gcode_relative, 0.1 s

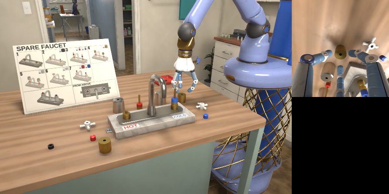R 538 73 908, 1 -1 -100, 25 97 0, 49, tips 0 -32 147, 28 16 146, -28 16 146. Base. Camera 1046 881 1290, -34 -84 -41, -93 38 -1

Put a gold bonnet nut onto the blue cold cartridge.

G91 G1 X0.0 Y0.0 Z-7.2 A0.0 B0.0 C0.0 S48.9
